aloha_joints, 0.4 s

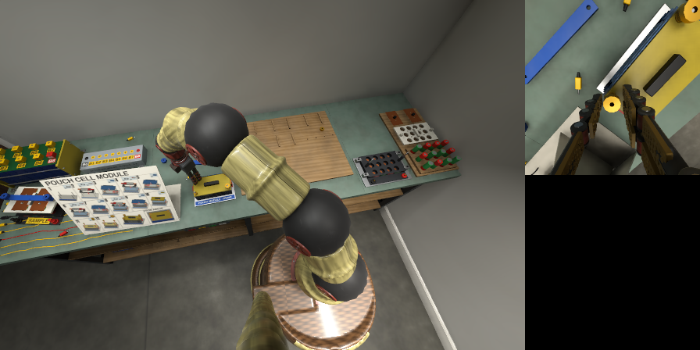R joints -46 32 31 75 0 42 -91, 479 470 99, 0 0 -100, -67 -74 0, 31. Torso joints 272. Camera 40 192 942, 45 -5 -89, -9 -100 1
[-0.809, 0.550, 0.545, 1.309, -0.001, 0.735, -1.597, 0.24, 0.272]

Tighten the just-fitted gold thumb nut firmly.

[-0.807, 0.554, 0.546, 1.306, 0.004, 0.734, -2.559, 0.24, 0.272]
